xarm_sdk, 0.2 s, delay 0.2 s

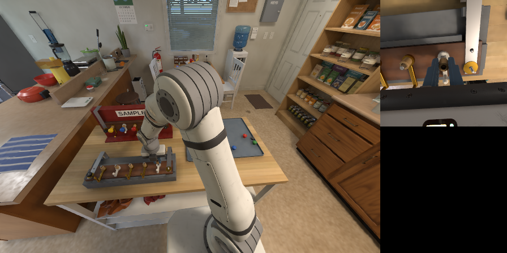R 408 274 116, 5 0 -100, -3 -100 0, 16. Base. Camera 6 140 731, 73 -9 -68, -12 -99 0
arm.set_servo_cartesian([408.1, 274.4, 115.8, 179.9, -3.0, -1.4])
arm.set_gripper_position(122)
base.move(0.0, 0.0, 0.0)

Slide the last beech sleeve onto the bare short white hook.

arm.set_servo_cartesian([408.2, 274.6, 96.4, 179.9, -3.0, -1.4])
arm.set_gripper_position(77)
base.move(0.1, 0.0, 0.0)
